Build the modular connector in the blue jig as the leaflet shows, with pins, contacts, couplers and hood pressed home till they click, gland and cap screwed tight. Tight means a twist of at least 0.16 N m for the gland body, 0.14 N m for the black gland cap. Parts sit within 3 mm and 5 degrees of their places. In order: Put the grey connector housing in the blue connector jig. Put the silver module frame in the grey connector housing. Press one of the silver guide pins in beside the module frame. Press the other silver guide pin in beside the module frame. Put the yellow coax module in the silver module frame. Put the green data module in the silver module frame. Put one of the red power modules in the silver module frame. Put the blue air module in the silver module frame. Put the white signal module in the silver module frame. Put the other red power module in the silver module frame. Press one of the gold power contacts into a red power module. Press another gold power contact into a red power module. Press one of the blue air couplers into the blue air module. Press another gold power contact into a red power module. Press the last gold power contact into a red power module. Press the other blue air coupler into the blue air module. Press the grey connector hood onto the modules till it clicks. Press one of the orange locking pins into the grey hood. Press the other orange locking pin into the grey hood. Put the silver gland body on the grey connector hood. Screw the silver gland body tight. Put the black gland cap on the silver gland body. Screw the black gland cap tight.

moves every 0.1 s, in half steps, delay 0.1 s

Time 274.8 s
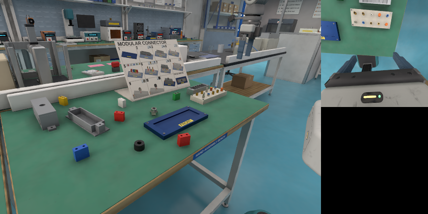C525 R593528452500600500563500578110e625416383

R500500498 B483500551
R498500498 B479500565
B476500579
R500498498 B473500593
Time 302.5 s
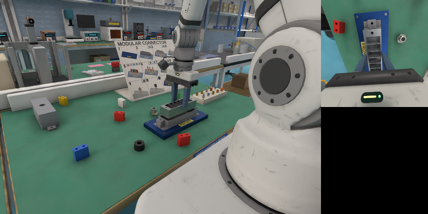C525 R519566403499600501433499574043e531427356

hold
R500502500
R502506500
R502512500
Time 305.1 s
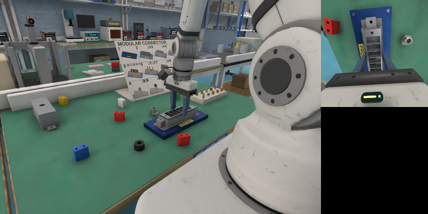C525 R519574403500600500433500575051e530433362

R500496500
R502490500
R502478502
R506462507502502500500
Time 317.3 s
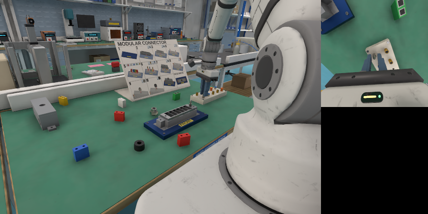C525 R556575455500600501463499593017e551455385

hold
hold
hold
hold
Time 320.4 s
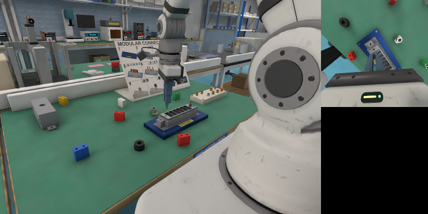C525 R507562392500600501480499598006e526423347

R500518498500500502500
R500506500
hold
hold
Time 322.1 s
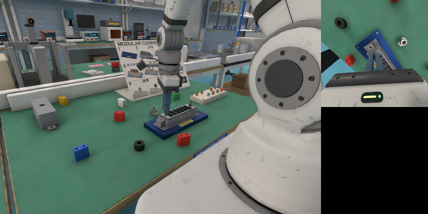C525 R506568391499600501481499598006e524427352

R500518500
R500520500
R500522500
hold
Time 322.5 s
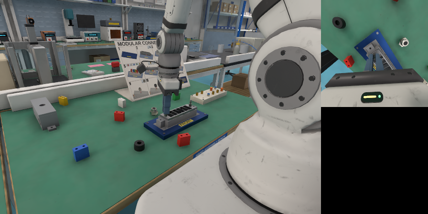C525 R506569391499600501481499598006e523428353

hold
hold
R500508500
R500504500500500500511
hold
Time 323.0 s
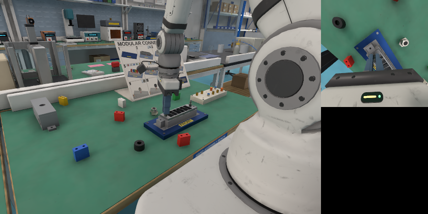C525 R506569391499600501481499598006e523428353

R500502500
hold
hold
R500490500
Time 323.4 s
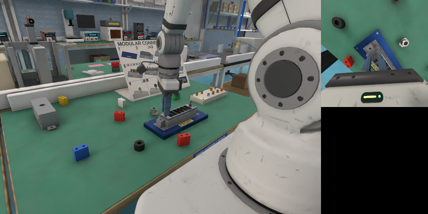C525 R506570392499600501481499598017e523428353

R500480500
R500470500
R496468501500500500512
R473464510500504502500
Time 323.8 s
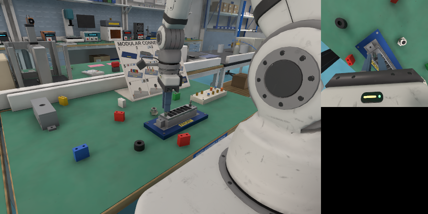C525 R506564392499600501481499598024e525425349

R449464519501508504500
R422472529503514503500
R405484534503516505500
R398494538502518508500
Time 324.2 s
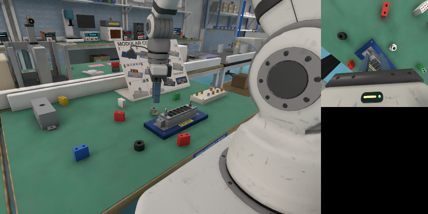C525 R492559397497600503489497599029e520425347

R396498540502518508500
R398500538502518508500
R396500538504518507500
R398500538502518508500
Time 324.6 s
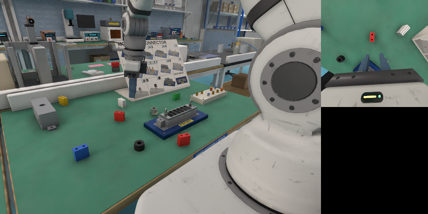C525 R470558405492600505502496600029e510431351

R398500538502518508500
R398502538502518508500
R396500538502518510500
R398500538502518510500
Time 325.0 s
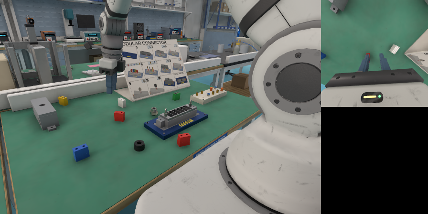C525 R449558413488599507516495599029e500439356

R398500538502518510500
R398500538502518508500
R396500538502518508500
R396500538500516510500
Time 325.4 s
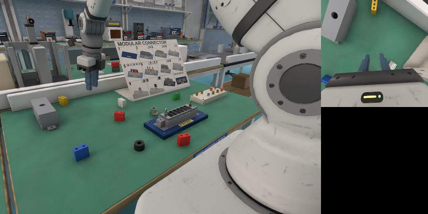C525 R427558421483598510529495596029e490450359

R398500538500516510500
R400502538500518510500
R401504535502518508500
R407510534500516508500
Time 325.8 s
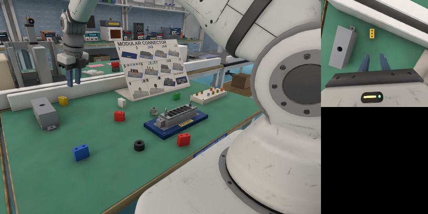C525 R406558429479597512541498591029e481465363

R417518532500514508500
R441538523501510506500
R466550513501506504500
R487548505
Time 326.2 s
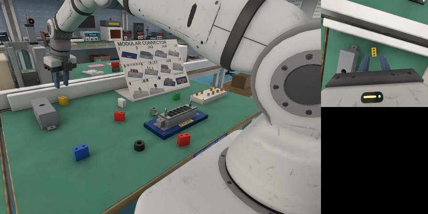C525 R394565434476596513547500588029e474483366

R497534503
R500518500
hold
R502500500
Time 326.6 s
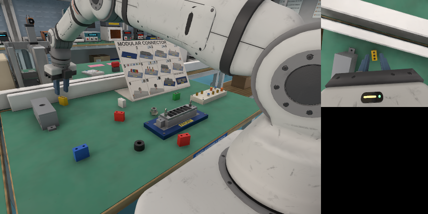C525 R393570434476596513548500588029e473486367

hold
hold
R500506500
R500514498500498502500
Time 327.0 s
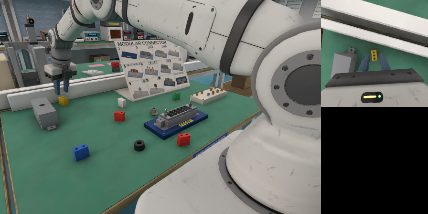C525 R393571434476596513548500588029e473486367

R502526498
R503532497
R502530498
R500522498
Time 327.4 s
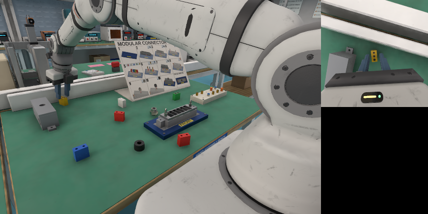C525 R393577434475596513547500588029e473489367

hold
R500502500
R500500500500500502470
R500500500
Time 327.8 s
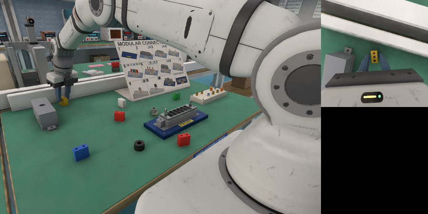C525 R393578434474596513547500588028e473489367

hold
hold
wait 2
R500488500
R500472500
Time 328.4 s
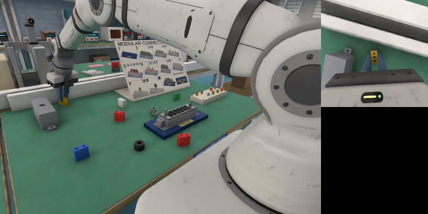C525 R393578434474596513547500588016e473489367

R500444500
R502424500
R504404499500502498500
R512400498498510498500
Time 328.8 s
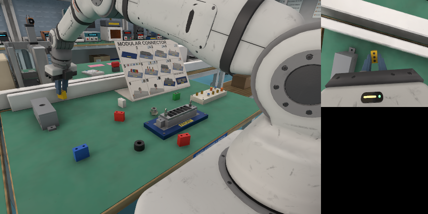C525 R393566434474596513547500588016e474480366

R535422493490528500500
R563456489484544499500
R577482486481554498500
R579492485481556498500
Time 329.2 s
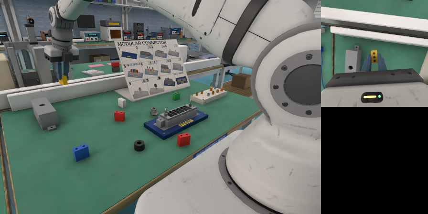C525 R402552432477597512566506575016e481466364

R578498483481556498500
R579498485483558497500
R577500486485558495500
R576500484485556495500
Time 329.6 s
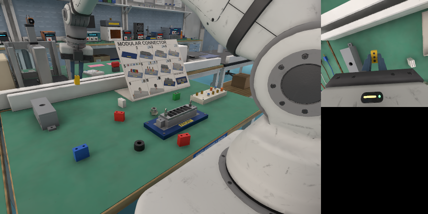C525 R418552429482598508590513541016e488455363

R577500486485556495500
R577498486485558495500
R577498486486558493500
R576498484488558492500
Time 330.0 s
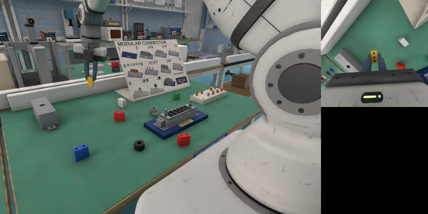C525 R434552426487599503599513500016e495448362

R577498486488558492500
R579500485488558492500
R577500486490558490500
R576500484492556490500
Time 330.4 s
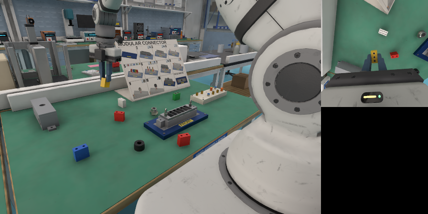C525 R450552423493600499591506458016e502442361

R576498484492556490500
R577498486492558490500
R577498486494558489500
R576500484496558489500
